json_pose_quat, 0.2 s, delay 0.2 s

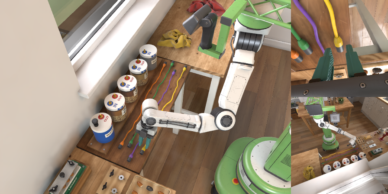R 557 504 854, -6 37 -93, -98 -19 -1, 27. Base. Camera 136 978 2041, 39 -48 -78, -81 -59 -5
{"arm": {"position": [0.557, 0.504, 0.854], "rotation": [0.127, -0.757, 0.625, 0.143], "gripper": 0.027}, "base": [0.000, 0.000, 0.000]}

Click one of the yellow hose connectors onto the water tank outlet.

{"arm": {"position": [0.555, 0.517, 0.824], "rotation": [0.161, -0.764, 0.615, 0.113]}}
